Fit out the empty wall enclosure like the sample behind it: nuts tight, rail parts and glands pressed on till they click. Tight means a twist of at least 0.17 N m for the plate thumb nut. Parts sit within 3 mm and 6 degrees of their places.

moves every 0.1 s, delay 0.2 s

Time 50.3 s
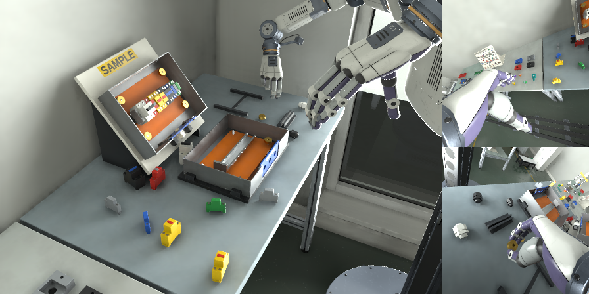C536 R546690595500600500501500400017t515531624i524563625m506562625r490540558l479540552e609599607 L547580383500600500600500503096t515512623i521394624m504394625r487393622l472396602e637552336

R468489459500493500500r500501499l500501499e472503490
R467490460500494501500e472504489
R468490459499494501500e471505487
R468489459499494500500t501515495m500494498r500502499
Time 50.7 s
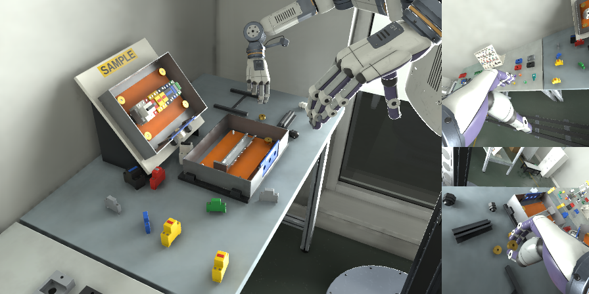C536 R533686578500600501511501401017t516531624i524563625m506561625r490541557l478541551e598601603 L547580383500600500600500503096t515512623i521394624m504394625r487393622l472396602e637552336

R468490460500494500500
R468494460500494500500
R469503461500494501500
R472514465500494501500
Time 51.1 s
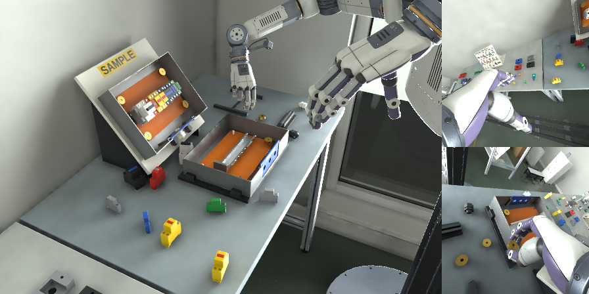C536 R521682563500600500519500402017t516531624i524563625m507562625r490543556l478541551e588603598 L547580383500600500600500503096t515512623i521394624m504394625r487393622l472396602e637552336

R483527478500495500500e474515474
R493532490500495500500e482515479
R499523499
hold
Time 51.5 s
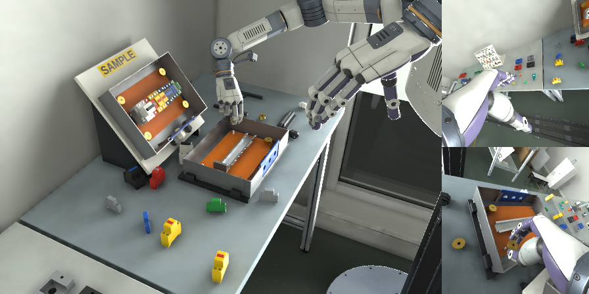C536 R511690550500600500526500404017t515531624i524563625m507562625r490543556l478541551e574608586 L547580383500600500600500503096t515512623i521394624m504394625r487393622l472396602e637552336

hold
R501500500
hold
R499502499
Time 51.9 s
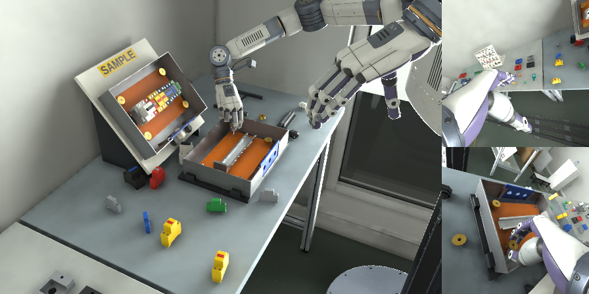C536 R511693550499600500528500404017t515531624i524563625m507562625r490543556l478541551e572611584 L547580383500600500600500503096t515512623i521394624m504394625r487393622l472396602e637552335

R498504498500500499500
R499505498
R500505499
R500506500
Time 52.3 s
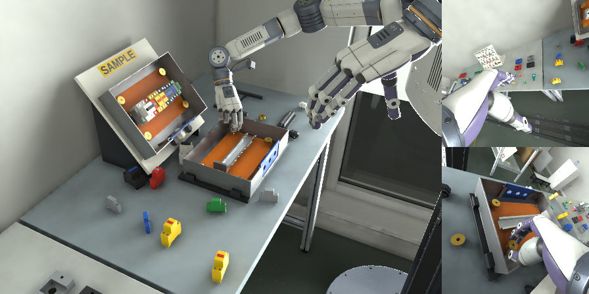C536 R510695550500600500528500404017t515531624i524563625m507562625r490543556l478541551e571612582 L547580383500600500600500503096t515512623i521394624m504394625r487393622l472396602e637552335

R500506500
R500506500
R500504500
hold
